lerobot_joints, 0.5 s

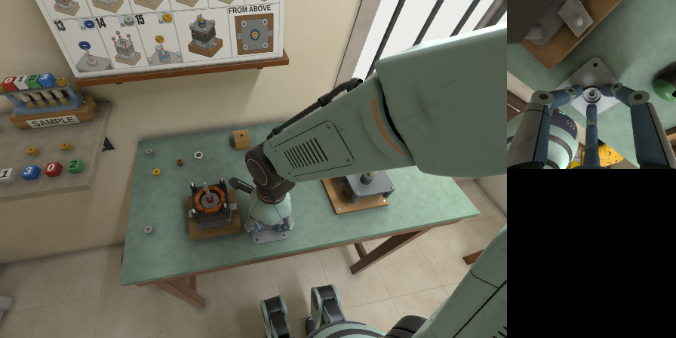R joints -22 1 135 -8 35 98, 276 114 19, -1 -1 -100, 33 -94 0, 31, tips 0 -23 146, 21 12 146, -20 12 147. Torso joints 150. Base. Camera 54 196 571, 57 -12 -81, -20 -98 0
{"j1.pos": -21.7, "j2.pos": 0.8, "j3.pos": 134.7, "j4.pos": -7.7, "j5.pos": 34.7, "j6.pos": 98.1, "grip.pos": 22, "thumb_x.pos": 0.0, "thumb_y.pos": -23.4, "thumb_z.pos": 146.5, "index_x.pos": 21.1, "index_y.pos": 12.1, "index_z.pos": 146.4, "middle_x.pos": -20.0, "middle_y.pos": 12.0, "middle_z.pos": 146.7, "t1.pos": 150.1, "forward.pos": 0.0, "left.pos": 0.0, "turn_left.pos": 0.0}

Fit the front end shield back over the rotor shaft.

{"j1.pos": -21.8, "j2.pos": -0.3, "j3.pos": 134.3, "j4.pos": -7.4, "j5.pos": 36.1, "j6.pos": 97.8, "grip.pos": 2, "thumb_x.pos": 0.0, "thumb_y.pos": -9.4, "thumb_z.pos": 140.8, "index_x.pos": 5.0, "index_y.pos": 2.4, "index_z.pos": 138.7, "middle_x.pos": -4.2, "middle_y.pos": 2.3, "middle_z.pos": 138.7, "t1.pos": 150.1, "forward.pos": 0.0, "left.pos": 0.0, "turn_left.pos": 0.0}
